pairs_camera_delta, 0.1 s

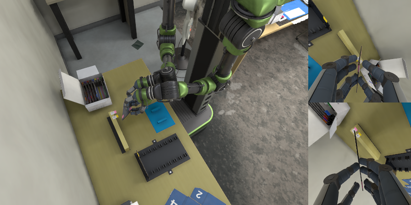R -117 -3 1048, -57 69 45, 82 45 36, 0, tips 0 -8 144, 12 6 146, -12 7 146. L -115 35 996, -57 53 62, -82 -45 -36, 12, tips 0 15 145, 12 -14 146, -12 -14 146. Base. Camera 1963, 0 -46 -89

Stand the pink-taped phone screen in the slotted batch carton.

R: position x=-1 y=-1 z=+0 rotation rx=-0.1 ry=-0.1 rz=+0.0 thumb thumb_x=+0 thumb_y=+14 thumb_z=-7 index index_x=+0 index_y=-12 index_z=-5 middle middle_x=+0 middle_y=-12 middle_z=-5 | L: position x=+6 y=-5 z=-6 rotation rx=-0.2 ry=+0.1 rz=-0.1 grip=+1 thumb thumb_x=+0 thumb_y=+0 thumb_z=+0 index index_x=+0 index_y=-1 index_z=+0 middle middle_x=+0 middle_y=+0 middle_z=+0 | base forward=+0 left=+0 turn_left=+0.0
